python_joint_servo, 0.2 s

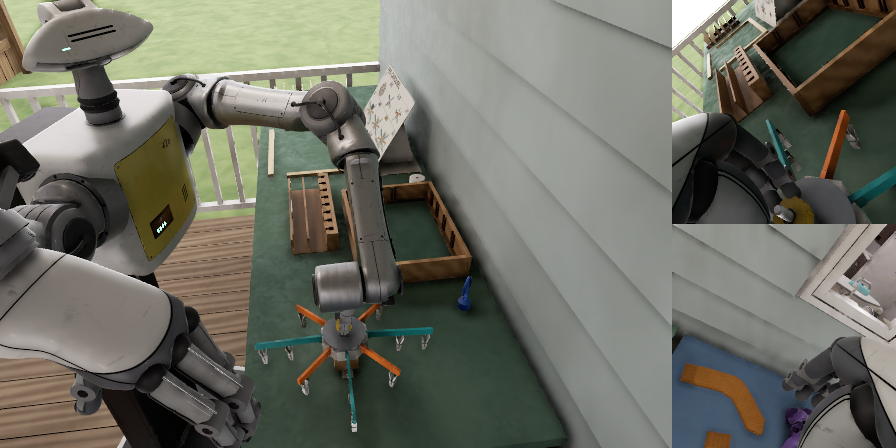R joints 6 97 44 113 99 -99 29, 443 -532 546, 0 0 -100, 100 0 0, 104, tips 9 -10 133, 25 112 135, 7 113 135, -11 113 131. L joints 103 5 -111 68 -65 93 -3, 492 -73 127, -1 -1 -100, 24 -97 1, 23, tips 15 -30 134, 26 -69 135, 7 -69 135, -11 -47 60. Torso joints 771. Base. Camera 615 -701 852, -16 79 -59, 98 17 -4
right.servo_j([0.098, 1.690, 0.760, 1.966, 1.729, -1.727, 0.502])
right.gripper.move(0.104)
right.move_thumb(0.009, -0.010, 0.133)
right.move_index(0.025, 0.112, 0.135)
right.move_middle(0.007, 0.113, 0.135)
right.move_ring(-0.011, 0.113, 0.131)
left.servo_j([1.803, 0.088, -1.937, 1.194, -1.127, 1.631, -0.052])
left.gripper.move(0.023)
left.move_thumb(0.015, -0.030, 0.134)
left.move_index(0.026, -0.069, 0.135)
left.move_middle(0.007, -0.069, 0.135)
left.move_ring(-0.011, -0.047, 0.060)
torso.move(0.771)
base.move(0.000, 0.000, 0.000)

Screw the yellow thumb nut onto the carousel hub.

right.servo_j([0.098, 1.691, 0.759, 1.966, 1.729, -1.725, 0.503])
left.servo_j([1.873, 0.088, -1.940, 1.353, -1.329, 1.547, -0.281])
left.gripper.move(0.009)
left.move_thumb(0.012, -0.042, 0.131)
left.move_index(0.025, -0.064, 0.134)
left.move_middle(0.006, -0.065, 0.134)
